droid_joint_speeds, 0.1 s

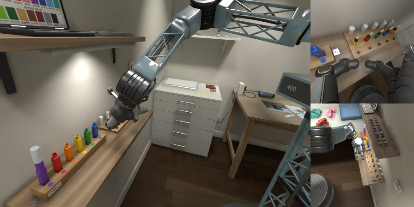R joints 43 77 58 104 63 -81 17, 770 -170 74, 26 -58 -77, -67 -69 29, 14, tips 0 -20 158, 30 121 161, 0 17 160, -30 124 157. Torso joints 691. Base. Camera 646 447 443, -3 -91 -41, -100 0 7

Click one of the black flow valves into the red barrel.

[-0.01, 0.10, 0.03, -0.16, 0.06, -0.10, 0.45, 0.91, 0.000, 0.000, 0.000, 0.000, 0.000, 0.000, 0.000, 0.000, 0.000, 0.000, 0.000, 0.000, 0.000, 0.000, 0.000, 0.00]
